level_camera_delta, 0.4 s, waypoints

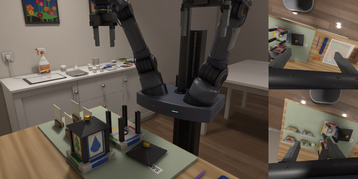R -128 84 891, 0 100 1, 89 0 -46, 67. L 207 31 638, 0 100 0, 80 0 -60, 110. Base. Camera 479, 0 31 95, 100 1 0

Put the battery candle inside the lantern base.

R463602442499451500489 L500500500 B500500500
